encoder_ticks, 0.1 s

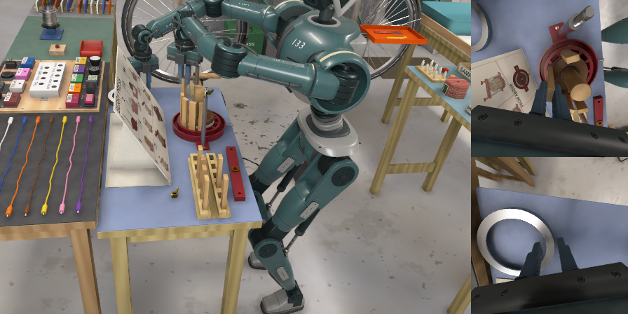R joints 93 42 -114 66 -79 71 -88, 564 -340 45, 0 0 -100, -95 -32 0, 28. L joints 98 -10 -92 68 99 -89 -43, 431 -133 175, 0 -1 -100, -86 52 0, 11. Torso joints 387. Base. Camera 598 1235 872, -22 -78 -59, -98 20 9
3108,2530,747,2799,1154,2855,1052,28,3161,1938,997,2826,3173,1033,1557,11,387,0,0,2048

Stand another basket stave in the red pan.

3108,2530,747,2799,1154,2855,1053,28,3141,1939,986,2830,3157,1048,1559,0,387,0,0,2048
